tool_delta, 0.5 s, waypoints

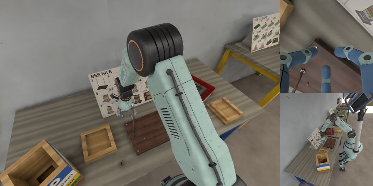R -80 690 463, -3 100 -2, 83 4 56, 36, tips 0 -26 146, 22 13 146, -23 13 146. Base. Camera 1521, 0 74 68, 100 0 0

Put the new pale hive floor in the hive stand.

R529367521496499431501t500500500i500500500m500500500 B500500500
